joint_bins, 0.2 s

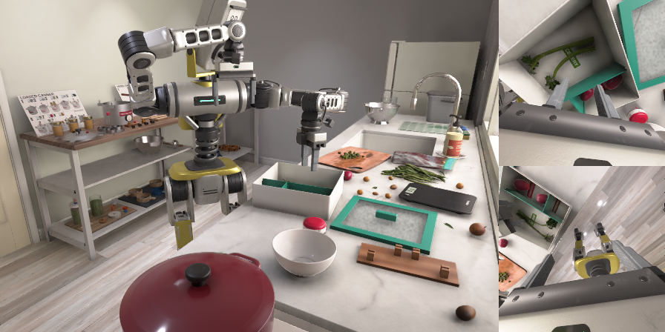R joints 125 8 -79 98 -53 98 -84, 276 39 344, 0 0 -100, 0 -100 0, 110. L joints 80 65 -76 119 89 -97 145, 382 265 131, 1 0 -100, 100 2 1, 49. Torso joints 482. Base. Camera 1329 -308 504, -88 33 -33, 35 94 0

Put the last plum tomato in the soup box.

128 128 128 128 128 128 128 255 122 161 132 136 131 132 130 114 128 128 128 128
